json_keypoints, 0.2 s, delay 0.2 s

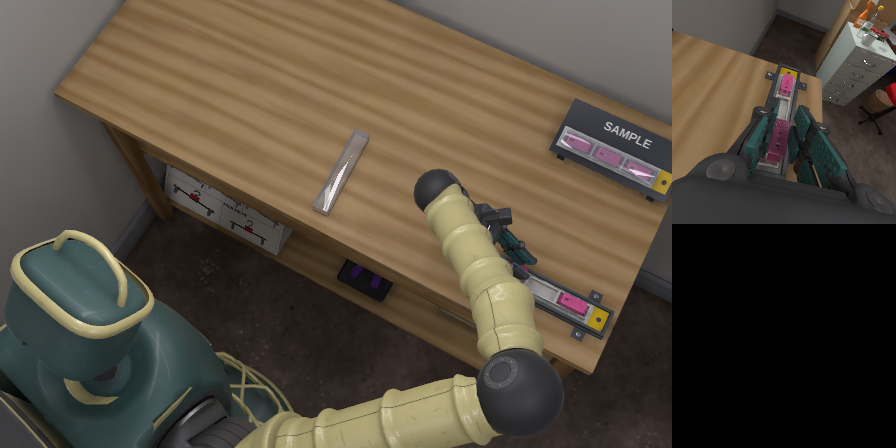R 706 -355 84, 18 -79 -59, -97 -22 1, 22. Camera 123 -471 1567, 26 27 -93, 67 -74 -3
{"arm": {"points": [685.2, -260.3, 154.7, 727.0, -349.9, 83.4, 685.7, -359.4, 83.7]}}

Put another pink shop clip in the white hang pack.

{"arm": {"points": [686.7, -260.7, 133.5, 718.9, -352.1, 62.0, 699.4, -356.7, 62.0]}}
